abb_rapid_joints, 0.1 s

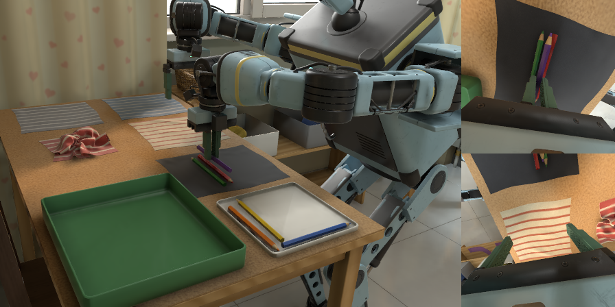R joints 139 59 -89 119 103 -97 -29, 451 -270 144, 1 0 -100, 100 0 1, 110. L joints 128 4 -94 85 94 -87 -10, 495 -54 49, -1 1 -100, -100 1 1, 11. Torso joints 280. Base. Camera 1028 847 506, -50 -77 -40, -85 53 5
T_ROB_R: MoveAbsJ [139.2,59.0,-89.3,118.9,102.6,-97.3,-29.0], vmax, fine, tool0;
T_ROB_R: g_MoveTo 110.0;
T_ROB_L: MoveAbsJ [128.1,3.5,-93.7,84.6,93.8,-87.5,-9.7], vmax, fine, tool0;
T_ROB_L: g_MoveTo 10.6;
Set_torso [280.4];
Set_base [0.0,0.0,0.0];

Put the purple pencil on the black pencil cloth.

T_ROB_L: MoveAbsJ [127.4,3.1,-94.1,84.3,93.1,-86.8,-9.6], vmax, fine, tool0;
T_ROB_L: g_MoveTo 8.5;
